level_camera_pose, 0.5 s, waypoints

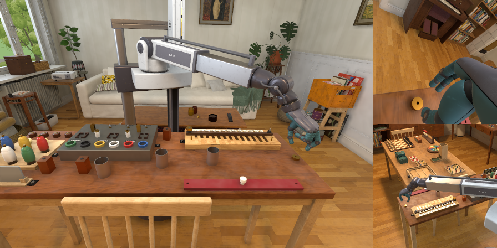R 429 352 571, -2 100 0, 75 1 -66, 39, tips 15 21 122, 24 75 123, 7 75 123, -9 31 78, -18 33 70. Base. Camera 426, 1 44 90, 100 -2 0
R607588393498600500575501434039t500500500i500500500m500500500r500500500l500500500 B500500500

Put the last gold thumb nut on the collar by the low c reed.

R608602393500600500576500435039i500499500r500500499
